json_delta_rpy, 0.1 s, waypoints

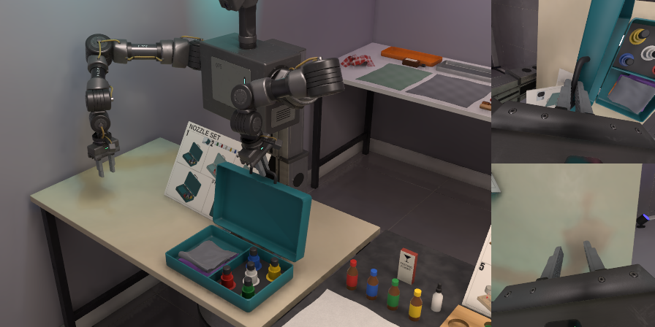R 518 -280 123, 0 0 -100, 99 12 0, 40. L 297 349 295, -37 -4 -93, 92 11 -38, 10. Base. Camera 1457 1598 1230, -58 -67 -47, -75 66 -2

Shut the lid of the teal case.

{"right": {"position": {"x": 0.8, "y": -0.1, "z": -0.4}}, "left": {"position": {"x": 21.3, "y": 3.0, "z": 4.0}, "rotation": {"roll": 0.1, "pitch": -0.1, "yaw": 0.0}, "grip": 0.07}, "base": {"forward": 0.3, "left": 0.0, "turn_left": 0.1}}
